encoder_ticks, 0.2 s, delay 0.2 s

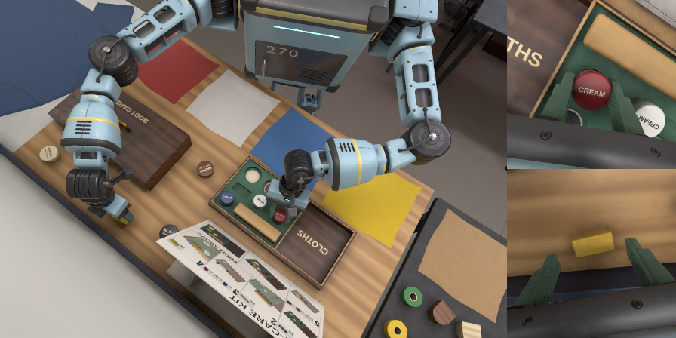R joints 100 43 -95 53 -89 78 -150, 601 -437 71, -1 -1 -100, 34 94 -1, 78. L joints 97 18 -98 93 59 -73 72, 526 29 57, 33 -5 -94, -16 -99 0, 40. Torso joints 466. Base. Camera 813 -58 969, -42 -2 -91, -17 98 6
3191,2540,966,2653,1037,2936,341,78,3153,2252,938,3108,2717,1218,2871,40,466,0,0,2048

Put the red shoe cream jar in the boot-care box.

3191,2537,966,2647,1038,2936,338,78,3141,2248,933,3096,2706,1228,2869,36,466,0,0,2048
